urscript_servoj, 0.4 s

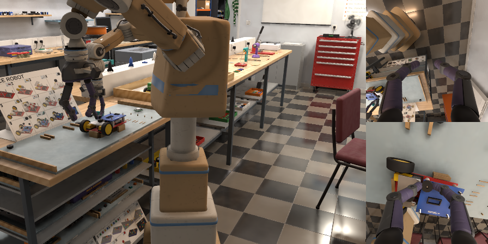R joints 95 47 -120 94 -64 1 -113, 386 -372 84, 0 0 -100, -35 -94 0, 18, tips 0 -18 146, 0 18 146. L joints 140 46 -122 128 -75 29 37, 308 307 302, 0 0 -100, 63 78 0, 31, tips 0 24 146, 0 -23 147. Torso joints 610. Base. Camera 88 1237 588, -6 -95 -32, -100 6 2
servoj([1.6661, 0.8237, -2.0964, 1.6469, -1.1096, 0.0252, -1.9675]) # right
rq_move(218) # right
set_thumb([0.000, -0.018, 0.146]) # right
set_index([0.000, 0.018, 0.146]) # right
servoj([2.4378, 0.8090, -2.1256, 2.2300, -1.3054, 0.5105, 0.6518]) # left
rq_move(193) # left
set_thumb([0.000, 0.024, 0.146]) # left
set_index([0.000, -0.023, 0.147]) # left
set_torso([0.610])
set_base([0.000, 0.000, 0.0000])

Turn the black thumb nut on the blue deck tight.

servoj([1.6648, 0.8256, -2.0937, 1.6469, -1.1087, 0.0257, -1.9568]) # right
rq_move(201) # right
set_thumb([0.000, -0.022, 0.146]) # right
set_index([0.000, 0.022, 0.146]) # right
servoj([2.4372, 0.8084, -2.1258, 2.2287, -1.3053, 0.5105, 0.6509]) # left
set_index([0.000, -0.024, 0.147]) # left
set_base([0.000, 0.000, 0.0001])
